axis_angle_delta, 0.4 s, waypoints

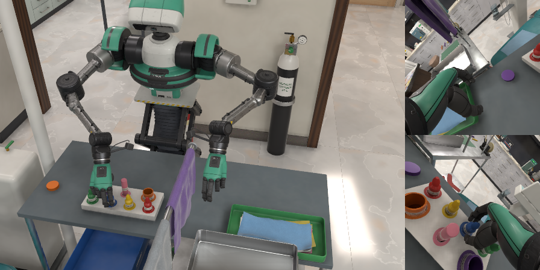R 649 -36 52, 0 1 -100, 96 29 0, 34, tips 15 22 124, 24 71 126, 6 70 126, -10 40 59, -22 40 53. L 611 326 130, 1 1 -100, -100 0 -1, 61, tips 15 -9 125, 23 -85 126, 6 -85 126, -10 -40 66, -21 -39 59. Base. Camera 1620 497 1115, -79 -16 -59, -20 98 1

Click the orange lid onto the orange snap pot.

right position: -0.1 0.0 0.7; gripper: 3.4; thumb: 0.0 0.0 0.0; index: 0.0 0.0 0.0; middle: 0.0 0.1 0.0; ring: 0.0 0.0 0.4; little: 0.1 -0.1 0.6
left position: 0.0 0.0 0.0; gripper: 6.2; thumb: 0.0 0.0 0.0; index: 0.0 0.1 0.0; middle: 0.0 0.0 0.0; ring: 0.0 0.0 0.0; little: 0.0 0.0 -0.1
base: 0.0 0.0 0.0
